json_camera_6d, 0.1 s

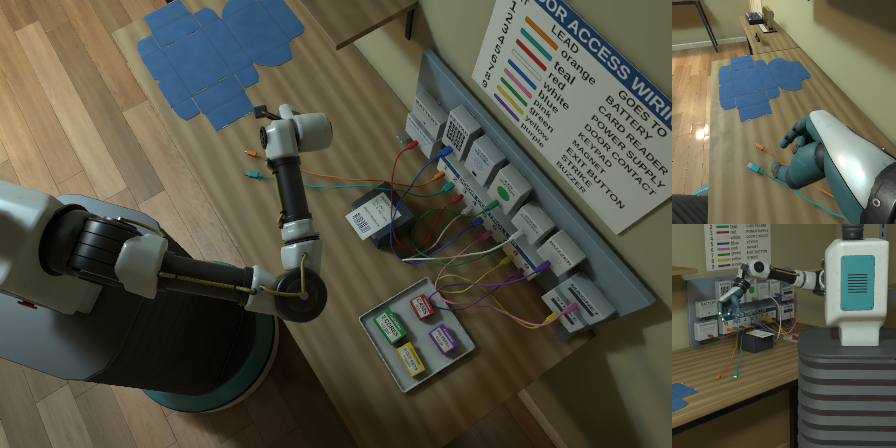R -149 -203 1177, -50 37 78, 9 -88 47, 13, tips 15 27 124, 15 67 125, 6 44 74, -10 40 66, -21 40 59. Base. Camera 1216, -5 -36 -93
{"arm": {"position": [-0.149, -0.203, 1.177], "rotation": [-0.859, -0.307, -0.410, 0.089, -0.878, 0.471], "gripper": 0.013, "thumb": [0.015, 0.027, 0.124], "index": [0.015, 0.067, 0.125], "middle": [0.006, 0.044, 0.074], "ring": [-0.010, 0.040, 0.066], "little": [-0.021, 0.040, 0.059]}, "base": [0.000, 0.000, 0.000]}

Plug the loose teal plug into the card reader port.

{"arm": {"position": [-0.182, -0.178, 1.221], "rotation": [-0.854, -0.322, -0.409, 0.122, -0.888, 0.444], "gripper": 0.013, "thumb": [0.014, 0.028, 0.124], "index": [0.015, 0.067, 0.125], "middle": [0.006, 0.043, 0.074], "ring": [-0.010, 0.040, 0.066], "little": [-0.021, 0.040, 0.059]}, "base": [0.000, 0.000, 0.000]}
